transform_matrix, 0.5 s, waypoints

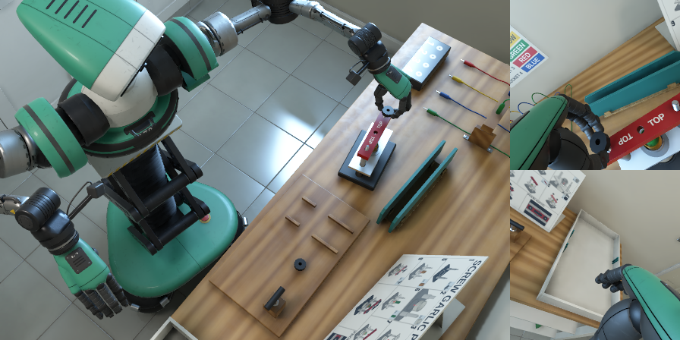R 457 -299 1168, 0 0 -100, 100 0 0, 96, tips 15 -12 123, 21 106 124, 4 106 125, -13 107 122, -28 104 102. L 500 522 1062, 2 0 -100, -94 -35 -2, 21, tips 15 -27 124, 24 -64 125, 6 -62 125, -10 -43 56, -22 -42 51. Base. Camera 935 -289 2223, -39 32 -86, 65 76 -2
right matrix: 0.000 1.000 0.000 0.457 1.000 0.000 0.000 -0.299 0.000 0.000 -1.000 1.168; gripper: 0.096; thumb: 0.015 -0.012 0.123; index: 0.021 0.106 0.124; middle: 0.004 0.106 0.125; ring: -0.013 0.107 0.122; little: -0.028 0.104 0.102
left matrix: 0.347 -0.938 0.018 0.500 -0.938 -0.347 0.002 0.522 0.004 -0.017 -1.000 1.062; gripper: 0.021; thumb: 0.015 -0.027 0.124; index: 0.024 -0.064 0.125; middle: 0.006 -0.062 0.125; ring: -0.010 -0.043 0.056; little: -0.022 -0.042 0.051
base: 0.000 0.000 0.000

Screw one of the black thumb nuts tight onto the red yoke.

left matrix: 0.347 -0.938 0.016 0.498 -0.938 -0.347 0.001 0.521 0.004 -0.015 -1.000 1.061; gripper: 0.006; thumb: 0.016 -0.040 0.121; index: 0.023 -0.058 0.123; middle: 0.006 -0.056 0.123; little: -0.021 -0.042 0.051
